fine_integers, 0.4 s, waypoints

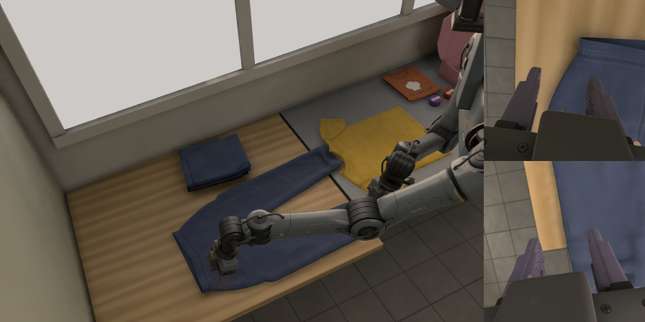R 294 163 120, 27 25 -93, 68 -73 0, 50. L 707 504 119, 25 19 -95, 61 -80 0, 50. Base. Camera 327 1101 1355, 27 -63 -73, -95 -30 -9
29361,16300,11966,-27505,-10824,-5199,4974,70737,50440,11855,-28446,-9585,-4670,5028,0,0,0

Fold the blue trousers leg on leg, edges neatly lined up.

29666,16215,5313,-27642,-10832,-5165,4974,71417,50072,5234,-28551,-9462,-4822,5028,-1,0,0
